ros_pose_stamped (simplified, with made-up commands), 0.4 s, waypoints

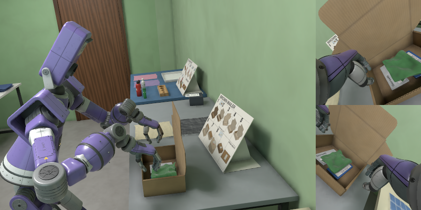R 449 -217 163, 9 2 -100, 98 19 9, 24, tips 15 27 124, 21 67 126, 4 66 125, -12 67 122. L 487 72 140, 5 0 -100, -100 0 -5, 24, tips 15 -27 124, 21 -66 125, 4 -66 125, -13 -67 122. Base. Camera 456 -1231 779, 5 94 -33, 99 -8 -9
right_pose: {position: {x: 0.4487, y: -0.2167, z: 0.1632}, orientation: {x: 0.635, y: 0.771, z: 0.036, w: 0.026}}
right_gripper: {position: 0.0241}
right_thumb: {thumb_x: 0.0152, thumb_y: 0.0273, thumb_z: 0.1243}
right_index: {index_x: 0.0207, index_y: 0.0665, index_z: 0.1258}
right_middle: {middle_x: 0.0041, middle_y: 0.0664, middle_z: 0.1253}
right_ring: {ring_x: -0.0124, ring_y: 0.0670, ring_z: 0.1219}
left_pose: {position: {x: 0.4869, y: 0.0717, z: 0.1403}, orientation: {x: -0.708, y: 0.706, z: -0.017, w: 0.017}}
left_gripper: {position: 0.0239}
left_thumb: {thumb_x: 0.0153, thumb_y: -0.0274, thumb_z: 0.1244}
left_index: {index_x: 0.0211, index_y: -0.0663, index_z: 0.1252}
left_middle: {middle_x: 0.0039, middle_y: -0.0664, middle_z: 0.1255}
left_ring: {ring_x: -0.0127, ring_y: -0.0665, ring_z: 0.1218}
base: {forward: 0.0000, left: 0.0000, turn_left: 0.000}

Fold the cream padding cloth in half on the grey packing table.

right_pose: {position: {x: 0.4487, y: -0.2168, z: 0.1632}, orientation: {x: 0.636, y: 0.771, z: 0.036, w: 0.026}}
right_gripper: {position: 0.0242}
right_thumb: {thumb_x: 0.0151, thumb_y: 0.0269, thumb_z: 0.1242}
right_index: {index_x: 0.0211, index_y: 0.0661, index_z: 0.1259}
right_middle: {middle_x: 0.0041, middle_y: 0.0668, middle_z: 0.1251}
right_ring: {ring_x: -0.0124, ring_y: 0.0667, ring_z: 0.1221}
left_pose: {position: {x: 0.4754, y: 0.0796, z: 0.1481}, orientation: {x: -0.708, y: 0.706, z: 0.000, w: 0.001}}
left_gripper: {position: 0.0241}
left_thumb: {thumb_x: 0.0154, thumb_y: -0.0272, thumb_z: 0.1244}
left_middle: {middle_x: 0.0040, middle_y: -0.0664, middle_z: 0.1255}
base: {forward: -0.0001, left: -0.0001, turn_left: 0.000}
